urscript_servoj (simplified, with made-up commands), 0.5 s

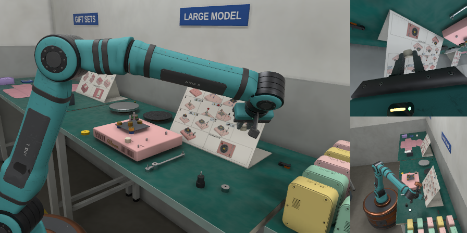R joints 6 18 83 46 87 -104, 833 77 169, -1 73 -69, -100 -2 -1, 22. Base. Camera 579 -756 460, 2 95 -30, 100 -1 3
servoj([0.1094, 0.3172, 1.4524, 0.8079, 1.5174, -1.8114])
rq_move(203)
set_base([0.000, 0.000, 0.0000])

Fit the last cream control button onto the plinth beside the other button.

servoj([0.1551, 0.0399, 1.8324, 0.8560, 1.4505, -1.8735])
rq_move(254)
